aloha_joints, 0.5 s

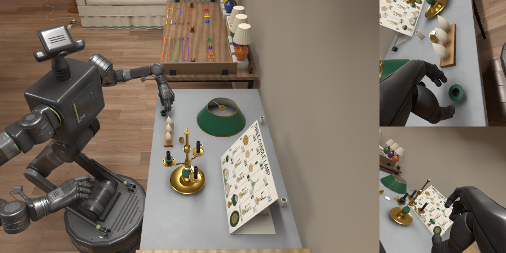R joints 99 112 -91 113 161 -58 -77, 328 -371 343, 35 54 -77, 42 65 64, 37, tips 15 11 113, 15 83 114, 6 44 74, -10 40 66, -21 39 59. L joints -28 36 44 113 81 -84 -57, 249 442 57, 0 -1 -100, -73 69 0, 48, tips 15 -15 124, 23 -78 126, 6 -78 125, -10 -40 66, -22 -39 60. Torso joints 259. Base. Camera 843 -809 1197, -24 69 -69, 94 33 0
[-0.496, 0.633, 0.766, 1.981, 1.409, -1.471, -1.003, 0.50, 0.015, -0.015, 0.124, 0.023, -0.078, 0.126, 0.006, -0.078, 0.125, -0.010, -0.040, 0.066, -0.022, -0.039, 0.060, 1.725, 1.947, -1.593, 1.964, 2.819, -1.014, -1.346, 0.39, 0.015, 0.011, 0.113, 0.015, 0.083, 0.114, 0.006, 0.044, 0.074, -0.010, 0.040, 0.066, -0.021, 0.039, 0.059, 0.259, 0.000, 0.000, 0.000]

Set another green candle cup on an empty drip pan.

[-0.507, 0.619, 0.763, 2.007, 1.393, -1.463, -0.996, 0.50, 0.015, -0.015, 0.124, 0.023, -0.079, 0.126, 0.006, -0.078, 0.125, -0.010, -0.040, 0.066, -0.021, -0.039, 0.060, 1.725, 1.948, -1.593, 1.964, 2.819, -1.014, -1.347, 0.39, 0.015, 0.011, 0.113, 0.015, 0.083, 0.114, 0.006, 0.044, 0.074, -0.010, 0.040, 0.066, -0.021, 0.039, 0.059, 0.259, 0.000, 0.000, 0.000]
